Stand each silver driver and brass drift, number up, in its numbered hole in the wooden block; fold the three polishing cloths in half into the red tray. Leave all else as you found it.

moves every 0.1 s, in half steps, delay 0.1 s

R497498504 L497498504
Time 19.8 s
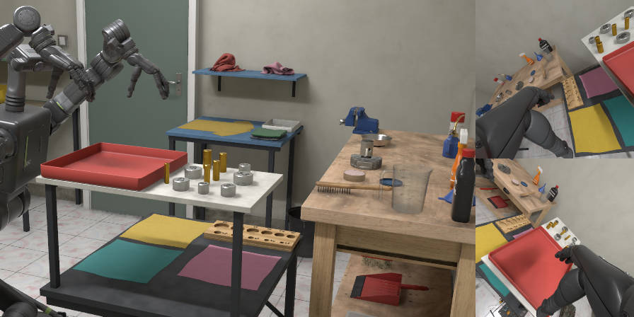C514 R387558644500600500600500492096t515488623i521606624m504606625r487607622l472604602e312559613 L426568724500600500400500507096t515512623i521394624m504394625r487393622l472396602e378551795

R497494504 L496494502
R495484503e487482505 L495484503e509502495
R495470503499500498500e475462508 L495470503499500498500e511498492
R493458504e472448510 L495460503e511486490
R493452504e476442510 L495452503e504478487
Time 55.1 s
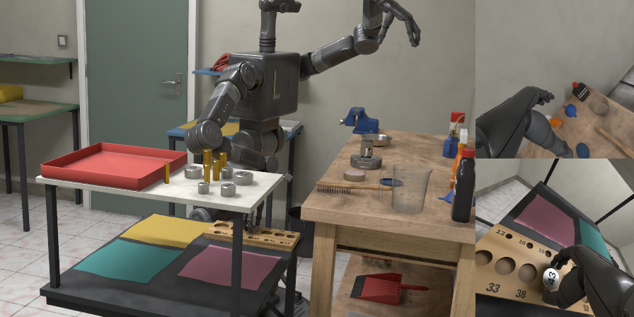C514 R518678722500600500448500415050t515514624i524579626m506580625r490540563l478540558e475597704 L634519744500600500417500556096t515512623i521394624m504394625r487393622l472396602e624520819

Rr500500502
Rr500500502
R499490503r500500502
R499478503
R500462500
R501446497
R502438486
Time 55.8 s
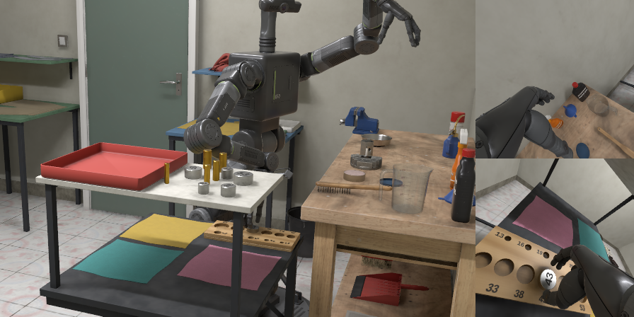C514 R518674722500600500448500415050t515514624i524579626m506580625r490540566l478539559e474595703 L634519744500600500417500556096t515512623i521394624m504394625r487393622l472396602e624520819

R503436467
R504440446
R504446430500498500500
R509446426500496500500t500503500i500498500m500498500
R511440431500494500500t501508499i499496499m500496499r500500498l501500498
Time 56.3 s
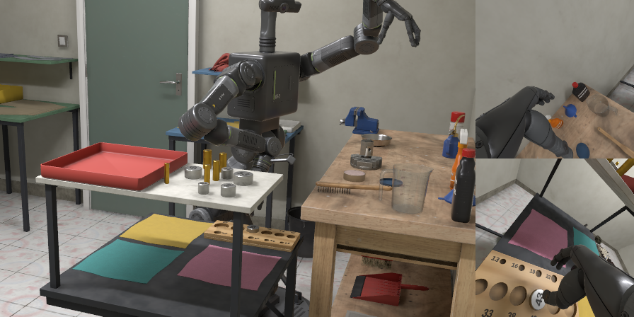C514 R519659711500600500448500415050t515514624i524579626m506580625r490540566l478539559e470582698 L634519744500600500417500556096t515512623i521394624m504394625r487393622l472396602e624520819

R515432438500492500500t500502500i500499500m500499500r500499500l501500500
R515428442500492500500i500499500m500499500r500500501l500500501
R516426444500492500500t500498500i500499500m500499500
R517424442500490500500m500499500
R516424444500490500500t500502500i500499500
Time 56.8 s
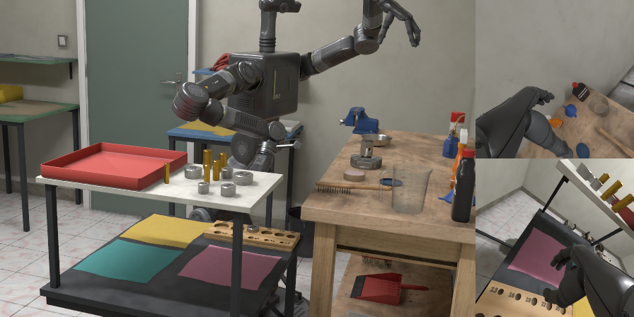C514 R523642694500600500454500411045t515517624i524577625m506577625r490540566l479539560e464566697 L634519744500600500417500556096t515512623i521394624m504394625r487393622l472396602e624520819

R513422451498490501500t500507500i500497500m500497500r500500498l501500499
R506418461498490501500t500502500i500499500m500499500r500500499
R499410469500490500500t500499500l501500500
R495406478500492500500r500500501l500500501
R493404481499492498500 L500498504
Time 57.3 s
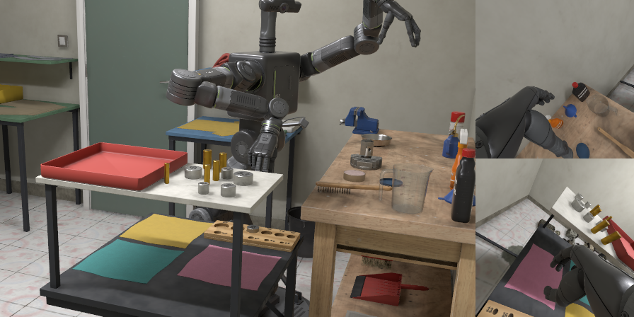C514 R525623682500600500461500408039t515521624i524574625m506575625r490540565l479539559e458555700 L634519744500600501417500556096t515512623i521394624m504394625r487393622l472396602e624520819

R493406483499490498500
R493406483500490500500
R489410479498492501500
R482418473
R469432462500498500500
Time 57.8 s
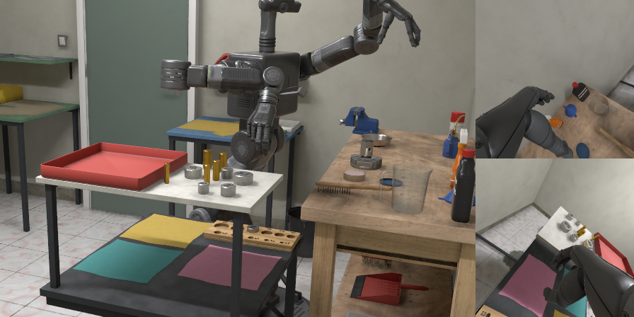C514 R523597675500600500470500405042t515518624i524575625m506575625r490540566l479539560e452547705 L634519744500600500417500556096t515512623i521394624m504394625r487393622l472396602e624520819

R454448452500502500500e471476531
R445460443500504500500e469480532
R441466438500506500500
R444474432500506500500
R450482427498506501500
